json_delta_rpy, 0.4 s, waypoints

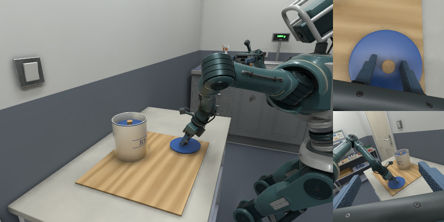R 401 -85 375, 11 99 -7, 99 -12 -6, 110. L 420 325 37, 48 8 -88, 17 -99 1, 45. Base. Camera -101 1012 505, 64 -69 -35, -73 -68 0

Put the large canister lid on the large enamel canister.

{"right": {"position": {"x": 0.0, "y": 0.1, "z": 0.0}}, "left": {"position": {"x": 0.1, "y": 1.6, "z": 0.1}}}
